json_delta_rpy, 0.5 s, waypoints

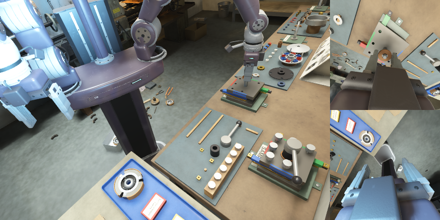R 330 -207 330, 0 0 -100, -34 -94 0, 94. L 303 513 131, -1 0 -100, 70 -71 0, 39. Base. Camera 790 -48 613, -71 23 -67, 45 88 -16

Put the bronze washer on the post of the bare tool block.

{"right": {"position": {"x": 0.1, "y": -0.1, "z": -0.1}, "rotation": {"roll": 0.1, "pitch": 0.1, "yaw": 0.0}}, "left": {"position": {"x": -0.1, "y": -0.6, "z": -34.3}, "rotation": {"roll": 0.0, "pitch": -0.2, "yaw": -0.1}, "grip": 0.31}, "base": {"forward": 0.1, "left": 0.0, "turn_left": 0.0}}
